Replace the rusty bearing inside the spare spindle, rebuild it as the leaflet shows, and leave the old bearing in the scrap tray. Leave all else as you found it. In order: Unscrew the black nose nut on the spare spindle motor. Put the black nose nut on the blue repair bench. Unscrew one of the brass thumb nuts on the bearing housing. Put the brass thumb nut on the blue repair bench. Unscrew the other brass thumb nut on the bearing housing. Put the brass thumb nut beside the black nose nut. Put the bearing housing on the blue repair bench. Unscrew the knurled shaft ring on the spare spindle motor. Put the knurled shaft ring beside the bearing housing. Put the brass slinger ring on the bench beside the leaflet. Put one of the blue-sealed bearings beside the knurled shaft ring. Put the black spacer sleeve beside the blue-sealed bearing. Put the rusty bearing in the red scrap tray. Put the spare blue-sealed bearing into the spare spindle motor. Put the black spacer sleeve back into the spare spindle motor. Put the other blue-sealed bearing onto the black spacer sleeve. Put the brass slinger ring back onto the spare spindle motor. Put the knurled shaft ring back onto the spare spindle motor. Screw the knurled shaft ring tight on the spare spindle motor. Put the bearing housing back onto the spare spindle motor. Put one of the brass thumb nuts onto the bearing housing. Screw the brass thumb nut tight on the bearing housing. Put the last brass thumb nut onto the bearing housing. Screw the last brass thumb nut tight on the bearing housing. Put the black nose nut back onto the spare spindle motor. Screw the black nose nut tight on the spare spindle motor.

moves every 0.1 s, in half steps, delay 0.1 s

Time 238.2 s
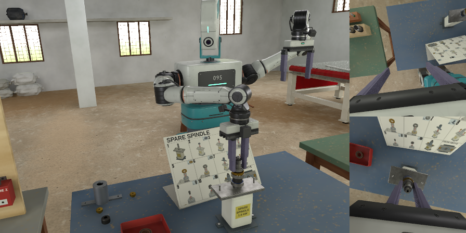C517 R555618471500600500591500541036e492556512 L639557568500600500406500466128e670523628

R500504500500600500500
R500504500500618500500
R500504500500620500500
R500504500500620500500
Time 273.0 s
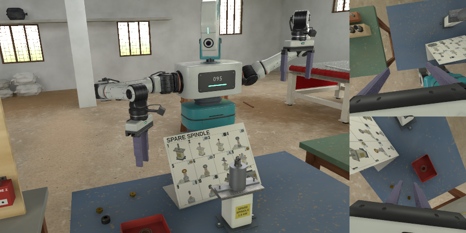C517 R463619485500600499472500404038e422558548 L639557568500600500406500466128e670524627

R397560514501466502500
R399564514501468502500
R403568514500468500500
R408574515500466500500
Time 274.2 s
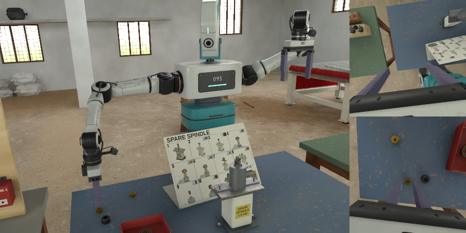C517 R420662491500600500532500405038e416562558 L639557568500600500406500466128e670524627

hold
hold
R500500500
R500508500
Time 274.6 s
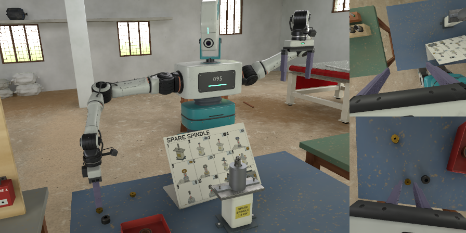C517 R420662491500600500532500405038e416562558 L639557568500600500406500466128e670524627

R500518500
R500528500
R500536500
R500536500
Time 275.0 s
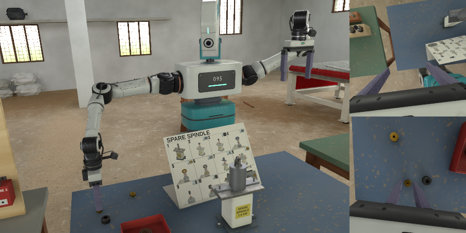C517 R420668491500600500532500405038e417563556 L639557568500600500406500466128e670524627

R500526500
R500516500
hold
R500502500500500500462
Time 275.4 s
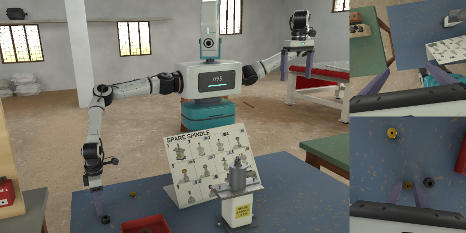C517 R420672491500600500532500405038e418564554 L639557568500600500406500466128e670524627

R498500501
hold
hold
hold
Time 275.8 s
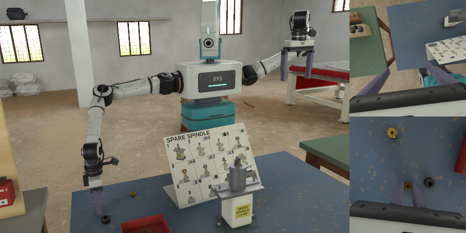C517 R420672491500600500532500405025e418564554 L639557568500600500406500466128e670524627

hold
R500490500
R500474500500498500500
R509454497500490500500
R527436493500480500500
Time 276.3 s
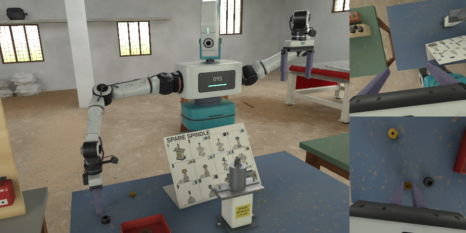C517 R420669491500600500533500406025e417563557 L639557568500600500406500466128e670524627

R547424490500472500500
R571420486500466500500
R587422483502462499500
R597430479503462501500
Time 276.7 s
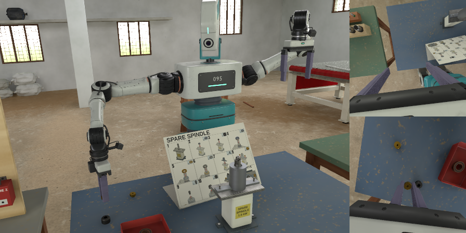C517 R432652489500600499554499416025e416561558 L639557568500600500406500466128e670524627

R600436478500462500500
R604442477500462500500e523492456 Le499500498
R607446478502462499500
R608446476502462499500
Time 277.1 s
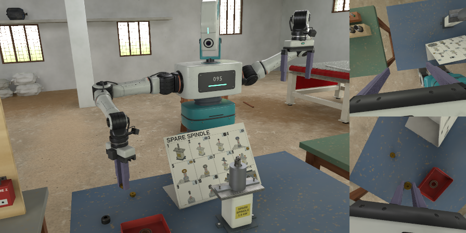C517 R454638484500600499576500435025e422560548 L639557568500600500406500466128e670524627

R611454479502462499500
R612456476500460500500
R612460476499460498500
R614462475499462498500e564478440
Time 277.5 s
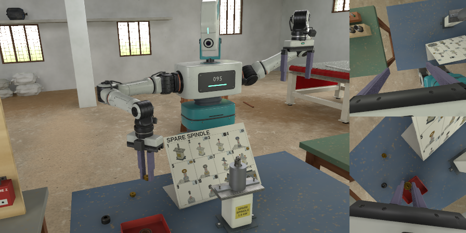C517 R479628478500600500592501460025e433558535 L639557568500600500406500466128e670524627

R614466475499462498500e572480439
R616468475500462500500e580484443
R617476477500462500500
R618480474497462499500
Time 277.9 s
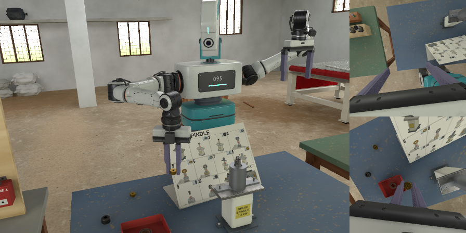C517 R504621473500600501599500489025e451554521 L639557568500600500406500466128e670524627

R616488475497462499500
R614500475497464499500
R600516478500466500500
R576534482500472500500
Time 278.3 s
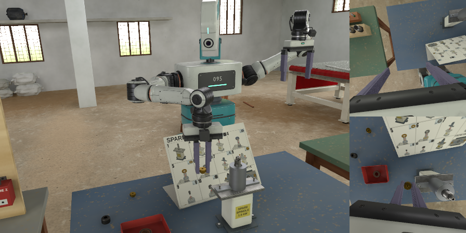C517 R529619468500600500599500517025e473554514 L639557568500600500406500466128e670524627

R547542488497480499500
R521538493497486499500
R506528498499492498500
hold
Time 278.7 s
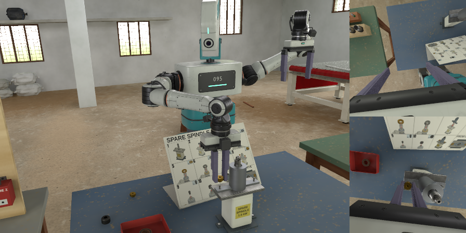C517 R538627466500600500595500531025e479557512 L639557568500600500406500466128e670524627

hold
hold
hold
R498506501
R498512501
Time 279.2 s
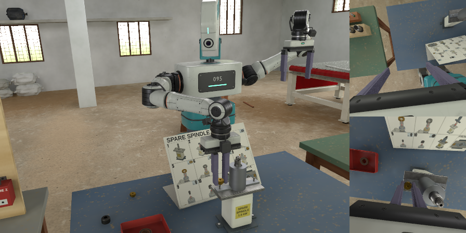C517 R538628466501600500595500532025e479558512 L639557568500600500406500466128e670524627

R498514501
R497514499
R500514500
R500512500
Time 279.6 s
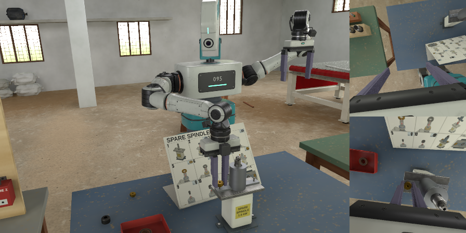C517 R538631466501600500595499532025e479559512 L639557568500600500406500466128e670524627

R500508500
hold
hold
hold
R498504501500550500500
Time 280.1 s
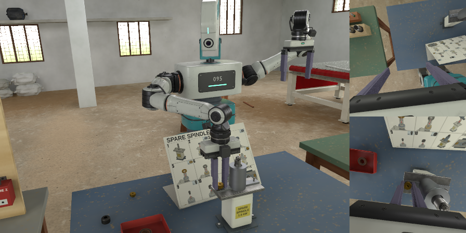C517 R538632466500600500595500532025e479560512 L639557568500600500406500466128e670524627

R498504501500600500500
R498504501500618500500
R497504499500618500500e502492499 Le500500500
R497504499500620500500
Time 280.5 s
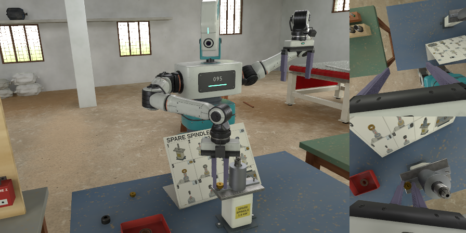C517 R538632466500600500593500463025e479559512 L640557568500600500406500466128e670524627

R497504499500620500500
R498504501500620500500
R498504501500620500500
R496504501500620500500
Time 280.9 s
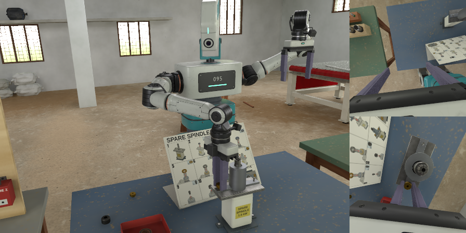C517 R538632466500600500530500404025e479558512 L640557568500600500406500466128e670524627

R496504501500620500500
R496504501500620500500
R496504501500620500500
R496504501500620500500
